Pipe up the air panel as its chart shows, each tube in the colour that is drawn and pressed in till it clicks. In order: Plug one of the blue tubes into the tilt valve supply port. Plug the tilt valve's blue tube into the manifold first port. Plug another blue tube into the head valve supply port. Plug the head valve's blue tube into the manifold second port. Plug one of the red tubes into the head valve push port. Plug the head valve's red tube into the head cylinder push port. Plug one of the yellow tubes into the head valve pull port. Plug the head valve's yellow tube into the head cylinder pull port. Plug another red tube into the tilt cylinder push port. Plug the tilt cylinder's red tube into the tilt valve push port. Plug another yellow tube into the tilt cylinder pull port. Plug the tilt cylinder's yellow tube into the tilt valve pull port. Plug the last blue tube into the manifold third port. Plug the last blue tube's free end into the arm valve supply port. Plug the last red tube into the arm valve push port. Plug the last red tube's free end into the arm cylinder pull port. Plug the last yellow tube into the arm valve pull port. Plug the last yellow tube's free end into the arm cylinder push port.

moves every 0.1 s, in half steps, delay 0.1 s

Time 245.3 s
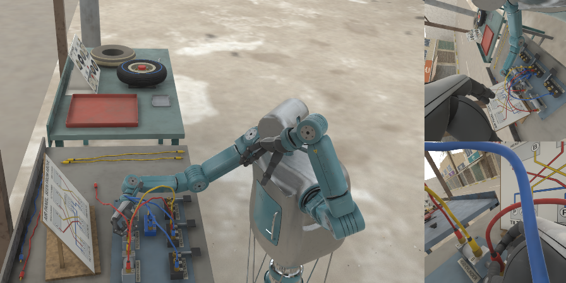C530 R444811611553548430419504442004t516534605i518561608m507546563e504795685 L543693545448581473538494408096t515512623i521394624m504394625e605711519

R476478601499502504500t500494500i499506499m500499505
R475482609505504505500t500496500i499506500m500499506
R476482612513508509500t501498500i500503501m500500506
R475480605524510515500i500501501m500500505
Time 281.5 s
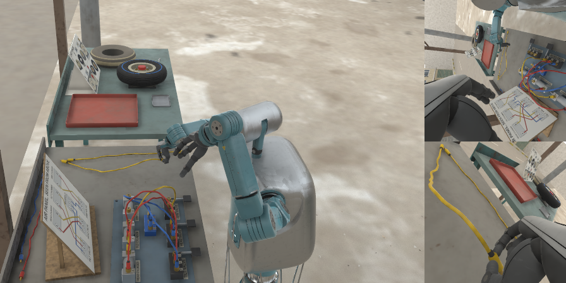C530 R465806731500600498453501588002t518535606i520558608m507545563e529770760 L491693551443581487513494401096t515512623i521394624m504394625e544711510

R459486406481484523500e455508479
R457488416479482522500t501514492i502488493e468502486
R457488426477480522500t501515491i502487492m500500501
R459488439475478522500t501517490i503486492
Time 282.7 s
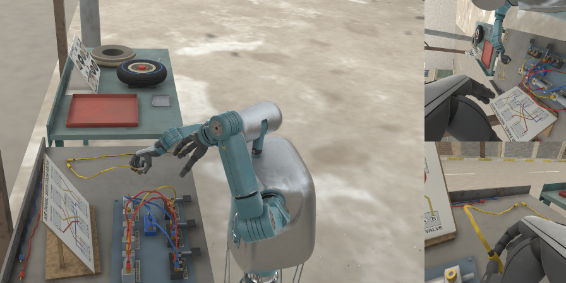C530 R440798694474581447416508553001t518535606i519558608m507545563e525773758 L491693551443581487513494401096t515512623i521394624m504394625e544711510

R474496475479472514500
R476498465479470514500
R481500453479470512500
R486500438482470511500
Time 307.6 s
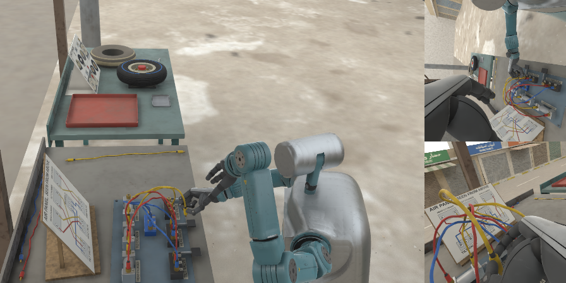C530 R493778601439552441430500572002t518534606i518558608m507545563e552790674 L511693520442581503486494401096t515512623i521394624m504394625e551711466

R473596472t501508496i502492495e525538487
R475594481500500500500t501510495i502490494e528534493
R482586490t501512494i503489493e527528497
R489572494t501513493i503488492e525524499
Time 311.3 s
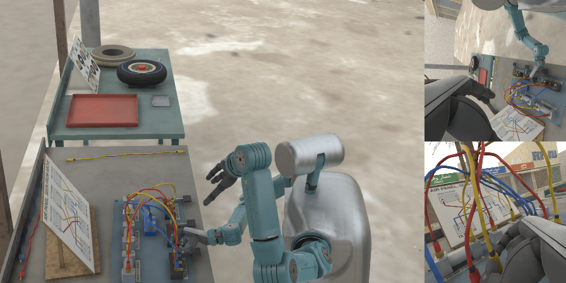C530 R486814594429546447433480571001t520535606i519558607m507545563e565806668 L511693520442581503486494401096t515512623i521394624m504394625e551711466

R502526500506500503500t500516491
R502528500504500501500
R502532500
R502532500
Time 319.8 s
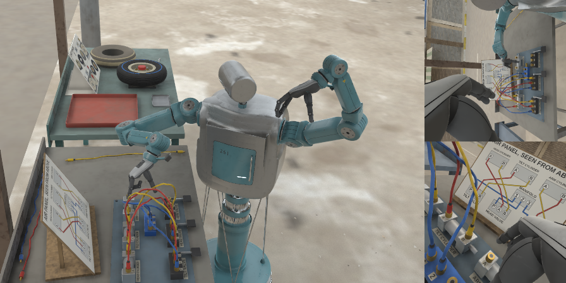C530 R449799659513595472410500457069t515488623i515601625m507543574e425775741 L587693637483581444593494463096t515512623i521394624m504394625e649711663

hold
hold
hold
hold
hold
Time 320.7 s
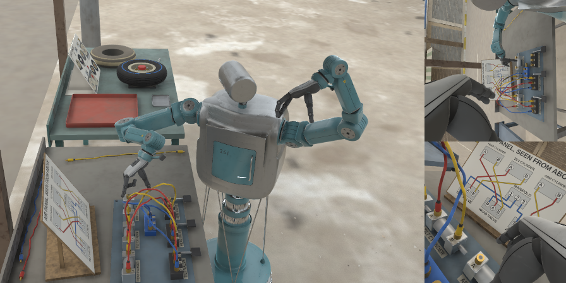C530 R441798663512596476409501458069t515488623i515601625m507543574e424773745 L587693637483581444593494463096t515512623i521394624m504394625e649711663

R388496550516506501500
R386496551516506501500
R386496553514506503500
R385498555514508503500
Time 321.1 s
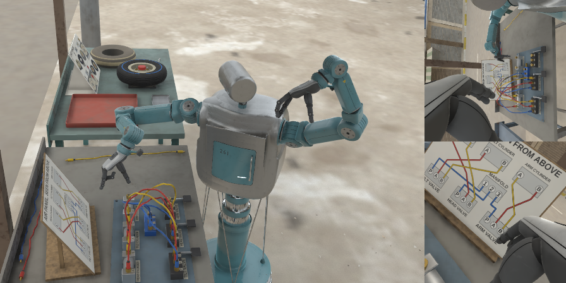C530 R417798674510599486407504463069t515488623i515601625m507543574e421764759 L587693637483581444593494463096t515512623i521394624m504394625e649711663

R387498557514508503500
R389502560516508503500
R389504560514506503500
R390506562514506503500
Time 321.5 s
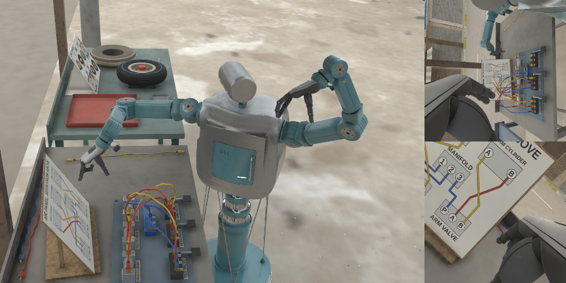C530 R393798686508600496405507468069t515488623i515601625m507543574e421758768 L587693637483581444593494463096t515512623i521394624m504394625e649711663

R393510567514508503500
R397514570514508503500
R402520575514506503500
R407526580511506504500
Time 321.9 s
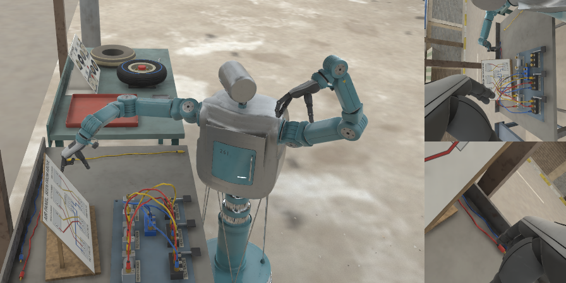C530 R370800701507600506404509474069t515488623i515601625m507543574e421756771 L587693637483581444593494463096t515512623i521394624m504394625e649711663

R413530581511508504500
R420534578512506502500
R432534568510506502500
R442530558508506502500
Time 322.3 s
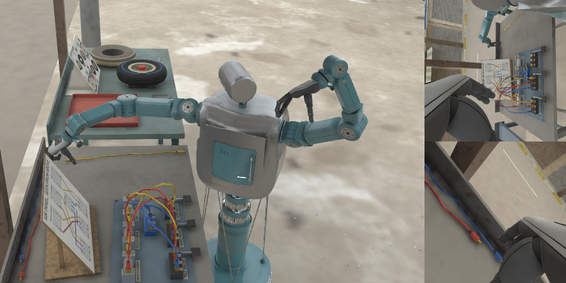C530 R352807718507599514403510479069t515488623i515601625m507543574e421756772 L587693637483581444593494463096t515512623i521394624m504394625e649711663

R457528543508504502500
R470524529508504502500e498510481
R485514513e498502489
R495504503
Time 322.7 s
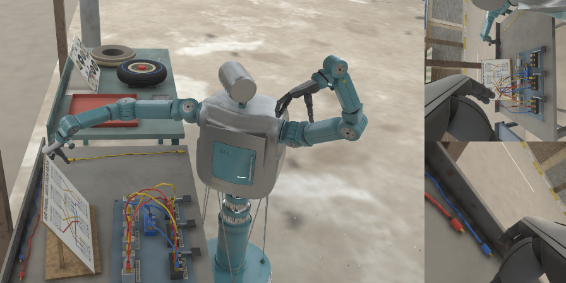C530 R343812727507598519402510483069t515488623i515601625m507543574e421759768 L587693637483581444593494463096t515512623i521394624m504394625e649711663

hold
hold
hold
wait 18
R496514499500502500500
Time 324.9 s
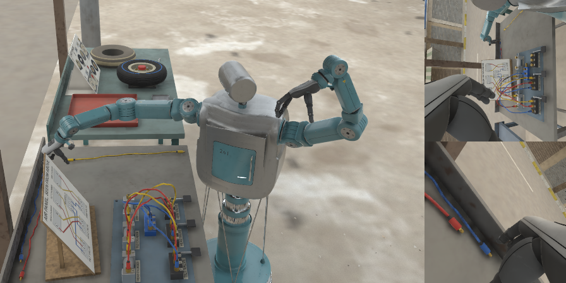C530 R343812727507598519402510483069t515488623i515601625m507543574e421759768 L587693637483581444593494463096t515512623i521394624m504394625e649711663

R492528498
R490538498500504500500
R490540498
R490538500
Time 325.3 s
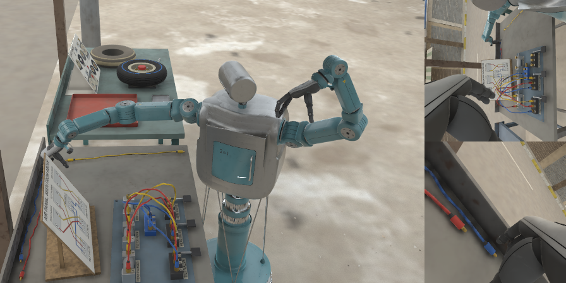C530 R341818727507598519402510485069t515488623i515601625m507543574e420761765 L587693637483581444593494463096t515512623i521394624m504394625e649711663

R494534501500502500500
R496528499
R500522500
R512514500i500505498
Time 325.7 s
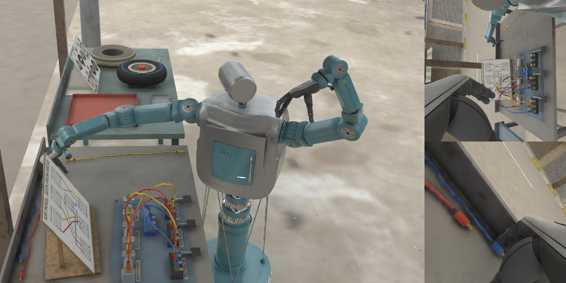C530 R340825727508598519402510486069t515488623i515601625m507543574e421765761 L587693637483581444593494463096t515512623i521394624m504394625e649711663

R524504503500500502500
R534500505
R540500506
R540500506i500504499
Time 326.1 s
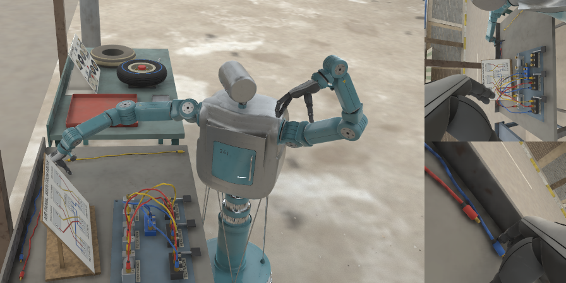C530 R346826727506598519401509486070t515487623i515602625m507543574e421763768 L587693637483581444593494463096t515512623i521394624m504394625e649711663

R538500505
R534500505
R526498503
R514488501500500498500
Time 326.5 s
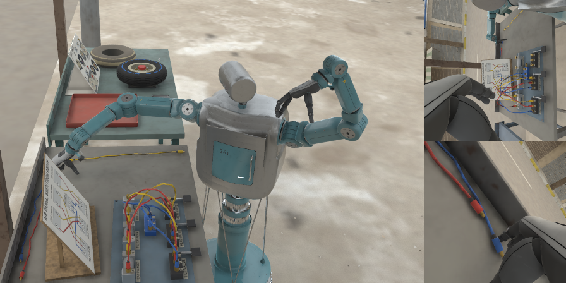C530 R353826728506598519401509486072t515487623i515606624m507543574e422757775 L587693637483581444593494463096t515512623i521394624m504394625e649711663

R502478498504500499500
R491470494511500504500
R482472490519498508500t500508502i500497501
R474482487525498509500t500513502i500492502
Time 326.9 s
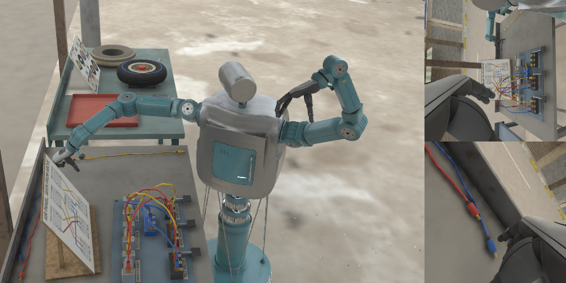C530 R353821728505597524401508486072t515488623i515606624m507543574e422756775 L587693637483581444593494463096t515512623i521394624m504394625e649711663

R472496484529498510500t500515500i500488502
R472504484530498512500t500511496i500486497
R474508487528500512500t500509491i500489494
R478510488525500509500t501512484i500490488
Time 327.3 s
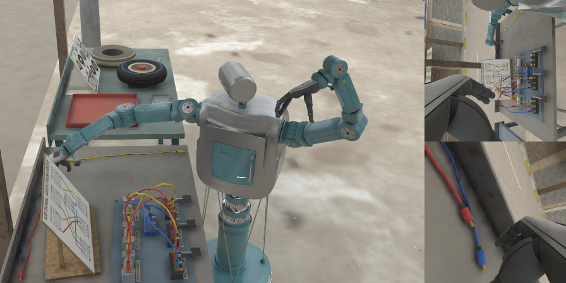C530 R347820726498590543401504486046t515505622i515590624m507543574e421764764 L587693637483581444593494463096t515512623i521394624m504394625e649711663

R482512488521498508500t501510486i501489485
R485512491517498507500t501511491i501489489
R489508494513498507500t501511496i502490494
Ri501491499
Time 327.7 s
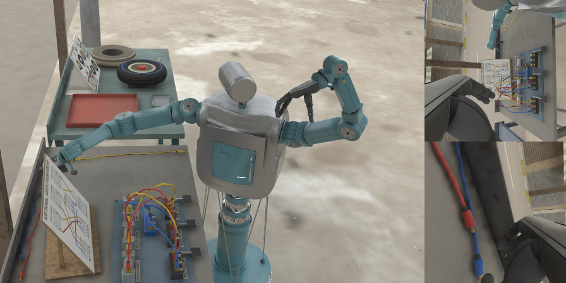C530 R343822724493583555401501486025t517519607i516575608m507543574e422770753 L587693637483581444593494463096t515512623i521394624m504394625e649711663

Rt500502500i501495500
Ri500496500
Rt500499500
Rt500502500
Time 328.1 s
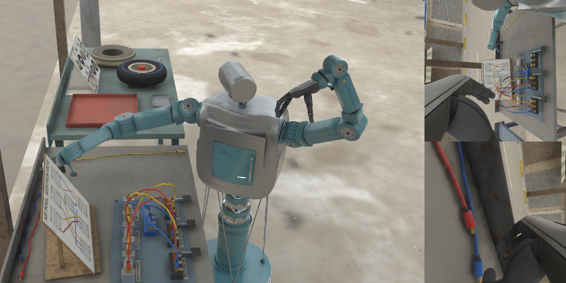C530 R343822724492582557401500486017t517523607i517568608m507543574e422770751 L587693637483581444593494463096t515512623i521394624m504394625e649711663

Rt500500499
Rt500504498i501495498m500500498
Rt500501500i500499500m499500500
Rt500503499i500497499m500500499
R500502502t500501501i499502501m500500501
Ri500502501
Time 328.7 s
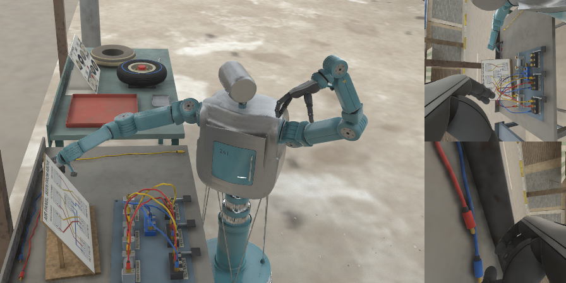C530 R343822724492582557401500486012t517526606i518565607m506543573e422770751 L587693637483581444593494463096t515512623i521394624m504394625e649711663

hold
Ri500501500
hold
R500506500502504500500
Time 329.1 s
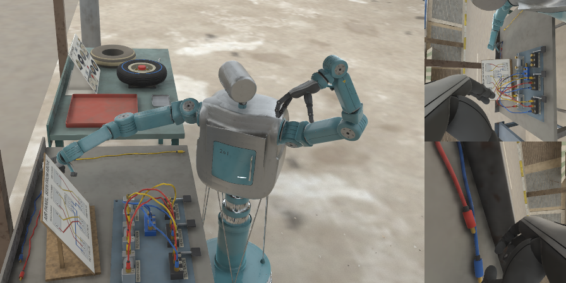C530 R343822724492582557401500486012t517527607i517567608m506543574e422770751 L587693637483581444593494463096t515512623i521394624m504394625e649711663

R499516504502508500500
R501526506502510498500
R500528510502512498500
R500528510502508500500
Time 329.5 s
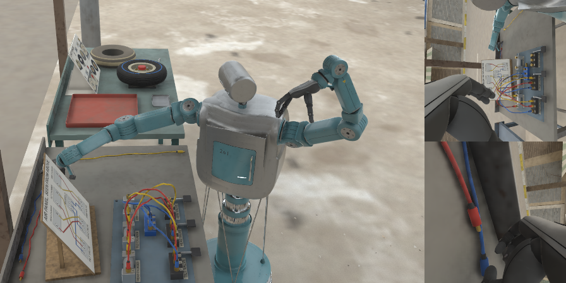C530 R343826725496581558400501492013t517527607i517567608m506543574e423772748 L587693637483581444593494463096t515512623i521394624m504394625e649711663

R500524512502504500500
R500518512502502500500
R500514510500502500500
R499510504
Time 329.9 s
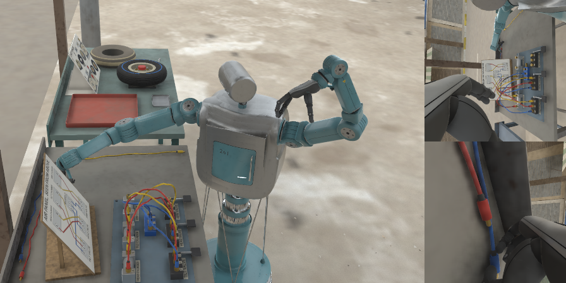C530 R343831728497580559400500495012t517527607i517567607m506543574e424774745 L587693637483581444593494463096t515512623i521394624m504394625e649711663

hold
Rt501499500
Rt501502500i500498501
Rt501505500i500496501
hold
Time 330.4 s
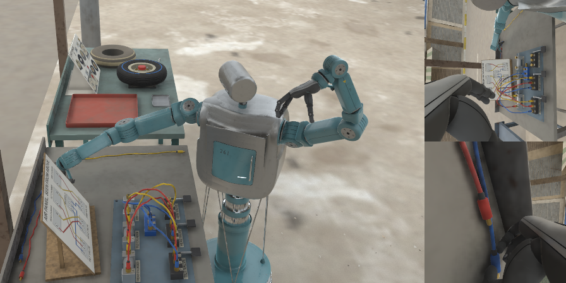C530 R343831728497581559400500496012t517527606i517566607m506543574e424774745 L587693637483581444593494463096t515512623i521394624m504394625e649711663

Ri501496501
Ri500496501
R502508500i500496501
Rt500502501i500496501
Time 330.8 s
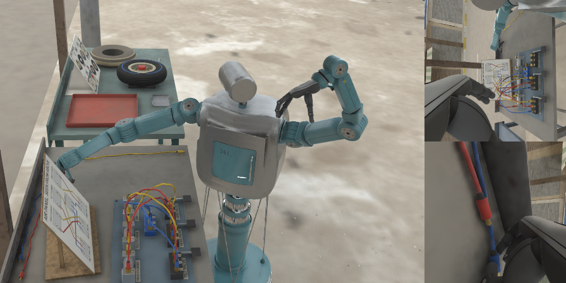C530 R342831728497581559400500496005t517532606i518562607m506543574e424774745 L587693637483581444593494463096t515512623i521394624m504394625e649711663

Rt500503501i500496501
Rt500499500i500500501
Rt501505497i501494497m500500499
Rt502511493i502489493m500500497
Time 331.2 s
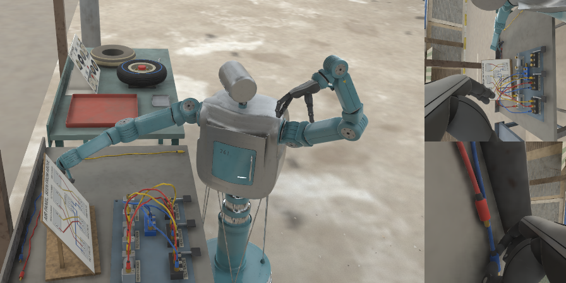C530 R342831728497581559400500496003t517533607i518560608m506543574e424774745 L587693637483581444593494463096t515512623i521394624m504394625e649711663

Rt502516491i503485491
Ri503486493m500500497
Rt503516492i503485493m500500497
Rm500500497
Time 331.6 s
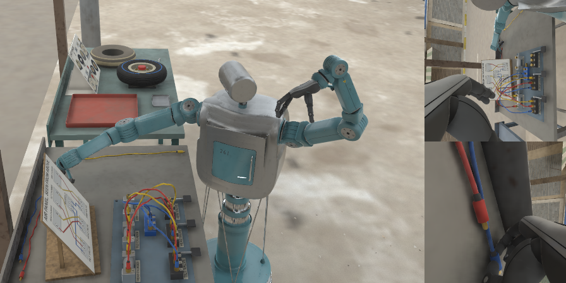C530 R342831729497581559400500496002t517534605i519559606m507543571e424774745 L587693637483581444593494463096t515512623i521394624m504394625e649711663

Rt503516491m500500497
hold
R502504500m500500497
R500484500
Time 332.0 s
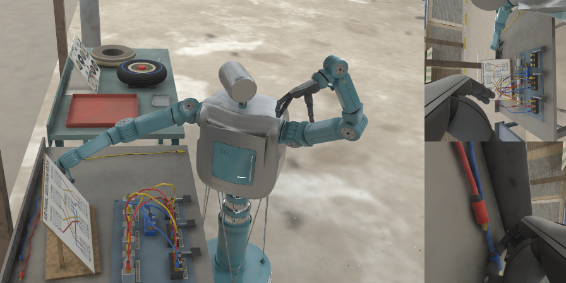C530 R343831728497581559400500496001t517534606i518559607m507543567e424774745 L587693637483581444593494463096t515512623i521394624m504394625e649711663

R499460496496500499500
R492432486490502500500t503515491i503487493m500501498
R489418473484504501500t502511493i502491495m500501498
R491422462478504500500t501507496i501494497m500501498
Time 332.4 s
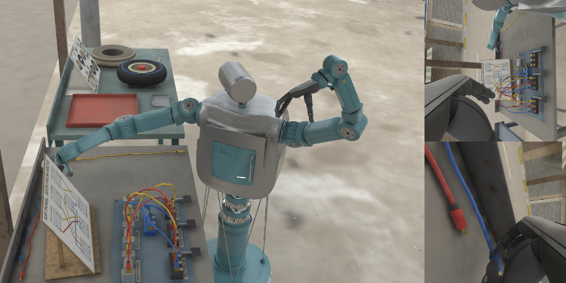C530 R342821726498584555400500496002t518534606i518559607m507544564e422771748 L587693637483581444593494463096t515512623i521394624m504394625e649711663

R498432457476504499500t501507496m500501498
R505444462480504500500m500501499e494472497
R508454471486504499500
R505474485492502498500
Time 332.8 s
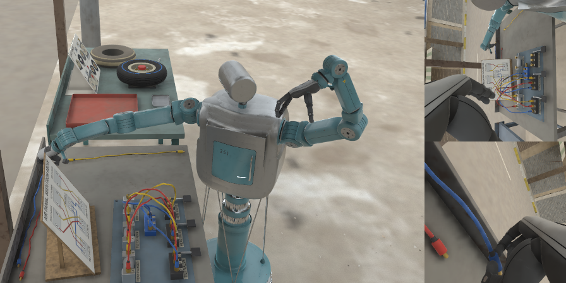C530 R342807717500591541400500499002t518534606i518558607m507545562e421765746 L587693637483581444593494463096t515512623i521394624m504394625e649711663

hold
R498500500
hold
hold
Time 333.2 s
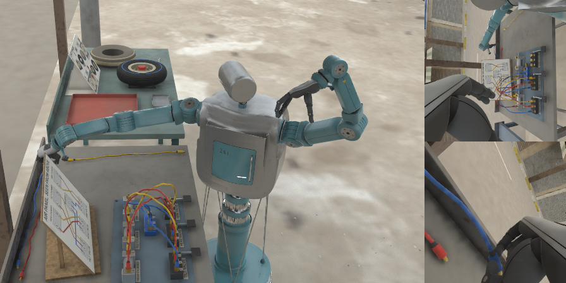C530 R342805716501592539400501500002t518534606i518558607m507545562e421763746 L587693637483581444593494463096t515512623i521394624m504394625e649711663

hold
B500501499
B502503492
B505508480
B508514466
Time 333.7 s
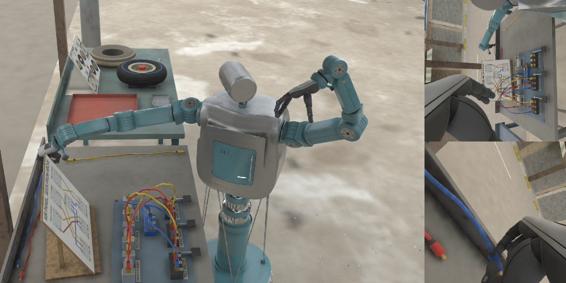C530 R342805719501592539400501502002t518534606i518558607m507545562e421763747 L586693636482581444592494462096t515512623i521394624m504394625e649711662

B511519453
B514522443
B516525436
B517527431
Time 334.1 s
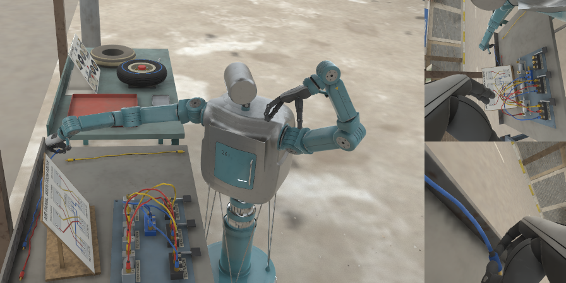C530 R345805745507592538401500517002t518534606i518558607m507545562e427763758 L573693625474581448585494448096t515512623i521394624m504394625e641711643

B518527429
B518527430
B517525435
B514522442
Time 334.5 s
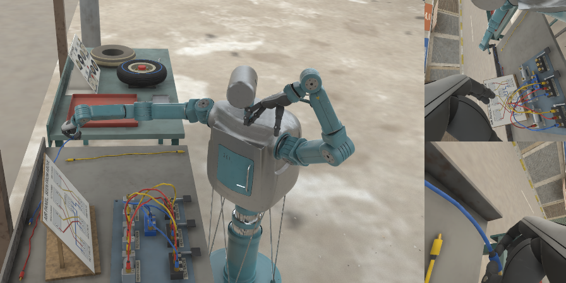C530 R357805779515592536408500538002t518534606i518558607m507545562e439763774 L553693612463581455572494431096t515512623i521394624m504394625e623711616

B512519451
B509515462
B505509476
B502503490
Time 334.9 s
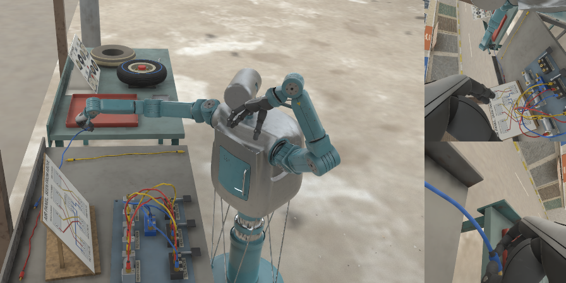C530 R367805799520592533414500551002t518534606i518558607m507545562e450763784 L539693606457581460561494421096t515512623i521394624m504394625e607711599

hold
hold
hold
hold
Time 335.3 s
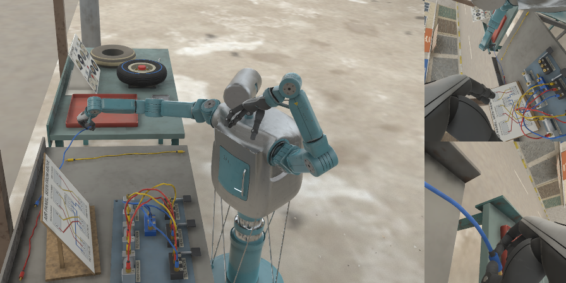C530 R368805801520592533414501551002t518534606i518558607m507545562e451763785 L538693607457581460561494421096t515512623i521394624m504394625e604711597

hold
hold
hold
R495502503495502503500
R491504506491502506500
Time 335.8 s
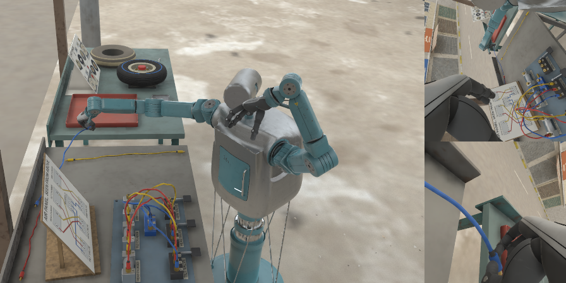C530 R368805800520592533414500552002t518534606i518558607m507545562e451763785 L538693607457581460561494421096t515512623i521394624m504394625e604711597

R486510508488502508500
R484516507488502508500
R487512502
hold
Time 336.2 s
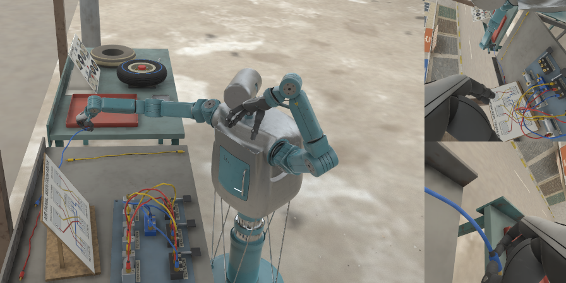C530 R365808802516595525415501553002t518534606i518558607m507545562e451763785 L538693607457581460561494421096t515512623i521394624m504394625e604711597

R500500502500500502500
hold
hold
hold
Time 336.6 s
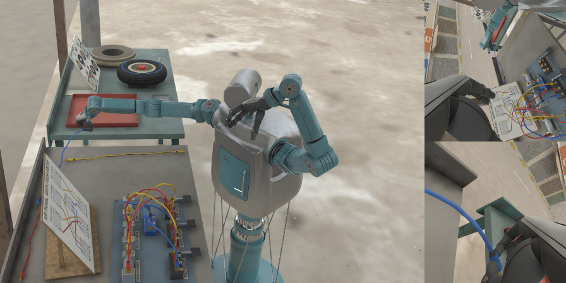C530 R365808802515596525415500553002t518534606i518558607m507545562e451763785 L538693607457581460561494421096t515512623i521394624m504394625e604711597

hold
R498478491500496500500
R494458476500490500500
R490462447500480500500
R489480420500472500500
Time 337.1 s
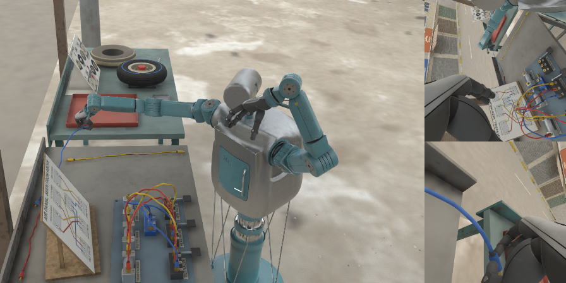C530 R364804800514596525413500550002t518534606i518558607m507545562e451762785 L538693607457581460561494421096t515512623i521394624m504394625e604711597

R492494413500466498500
R499502420500464498500
R506504436500468500500
R510500449498470500500t501509495
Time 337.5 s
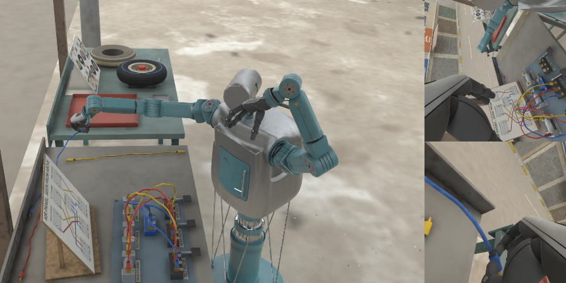C530 R362801783509595528404500528002t518534606i518558607m507545562e451763784 L538693606457581460561494421096t515512623i521394624m504394625e604711597

R510498461498476500500t501510494i501492497
R508500471500480500500t501508495i501495498
R503500484
R501500494498496500500t501507496
